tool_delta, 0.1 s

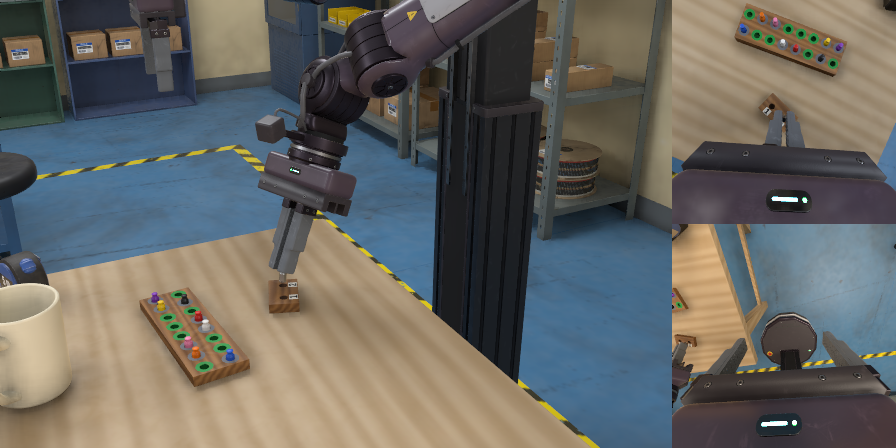R -259 233 1083, 0 100 0, -35 0 94, 110. L -70 399 804, -31 90 -31, -71 0 71, 5. Camera 444, -1 40 92, 100 2 0

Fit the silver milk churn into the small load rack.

R500500500 L495503501500506500495
